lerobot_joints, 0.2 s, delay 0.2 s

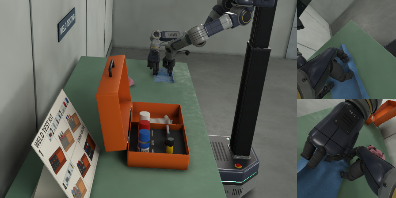R joints -12 37 0 52 37 -82 -81, 523 4 16, 1 0 -100, 0 100 0, 42, tips 15 17 124, 24 76 126, 6 73 125, -10 40 66, -21 39 59. L joints 27 70 -117 79 106 -32 -52, 425 1 15, 0 0 -100, -1 100 0, 42, tips 15 -18 124, 24 -75 125, 6 -74 125, -10 -40 66, -21 -39 60. Torso joints 637. Base. Camera 617 2332 837, -2 -92 -40, -100 0 7
{"right_j1.pos": -12.2, "right_j2.pos": 37.2, "right_j3.pos": -0.4, "right_j4.pos": 52.3, "right_j5.pos": 36.5, "right_j6.pos": -81.8, "right_j7.pos": -80.5, "right_grip.pos": 44, "right_thumb_x.pos": 15.0, "right_thumb_y.pos": 17.4, "right_thumb_z.pos": 124.4, "right_index_x.pos": 23.9, "right_index_y.pos": 75.9, "right_index_z.pos": 125.7, "right_middle_x.pos": 6.1, "right_middle_y.pos": 73.5, "right_middle_z.pos": 125.5, "right_ring_x.pos": -10.1, "right_ring_y.pos": 40.3, "right_ring_z.pos": 65.7, "right_little_x.pos": -21.0, "right_little_y.pos": 38.9, "right_little_z.pos": 59.3, "left_j1.pos": 27.1, "left_j2.pos": 70.1, "left_j3.pos": -117.1, "left_j4.pos": 79.1, "left_j5.pos": 106.0, "left_j6.pos": -31.7, "left_j7.pos": -52.4, "left_grip.pos": 43, "left_thumb_x.pos": 14.9, "left_thumb_y.pos": -17.5, "left_thumb_z.pos": 124.3, "left_index_x.pos": 23.8, "left_index_y.pos": -74.8, "left_index_z.pos": 125.4, "left_middle_x.pos": 6.1, "left_middle_y.pos": -73.6, "left_middle_z.pos": 125.1, "left_ring_x.pos": -9.8, "left_ring_y.pos": -40.5, "left_ring_z.pos": 65.8, "left_little_x.pos": -21.3, "left_little_y.pos": -38.9, "left_little_z.pos": 59.5, "t1.pos": 636.7, "forward.pos": 0.0, "left.pos": 0.0, "turn_left.pos": 0.0}

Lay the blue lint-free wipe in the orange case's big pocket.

{"right_j1.pos": -12.2, "right_j2.pos": 37.3, "right_j3.pos": -0.4, "right_j4.pos": 52.0, "right_j5.pos": 36.3, "right_j6.pos": -81.7, "right_j7.pos": -80.6, "right_grip.pos": 30, "right_thumb_x.pos": 15.1, "right_thumb_y.pos": 22.4, "right_thumb_z.pos": 124.4, "right_index_x.pos": 23.9, "right_index_y.pos": 67.1, "right_index_z.pos": 125.7, "right_middle_x.pos": 6.0, "right_middle_y.pos": 65.6, "right_middle_z.pos": 125.4, "right_ring_x.pos": -10.2, "right_ring_y.pos": 40.2, "right_ring_z.pos": 65.0, "right_little_x.pos": -21.3, "right_little_y.pos": 39.4, "right_little_z.pos": 58.9, "left_j1.pos": 27.0, "left_j2.pos": 70.0, "left_j3.pos": -117.3, "left_j4.pos": 78.8, "left_j5.pos": 105.9, "left_j6.pos": -31.8, "left_j7.pos": -52.3, "left_grip.pos": 30, "left_thumb_x.pos": 14.9, "left_thumb_y.pos": -22.6, "left_thumb_z.pos": 124.3, "left_index_x.pos": 23.8, "left_index_y.pos": -67.3, "left_index_z.pos": 125.3, "left_middle_x.pos": 6.0, "left_middle_y.pos": -65.9, "left_middle_z.pos": 125.1, "left_ring_x.pos": -9.9, "left_ring_y.pos": -40.5, "left_ring_z.pos": 65.9, "left_little_x.pos": -20.7, "left_little_y.pos": -39.7, "left_little_z.pos": 58.8, "t1.pos": 636.3, "forward.pos": 0.0, "left.pos": 0.1, "turn_left.pos": 0.0}
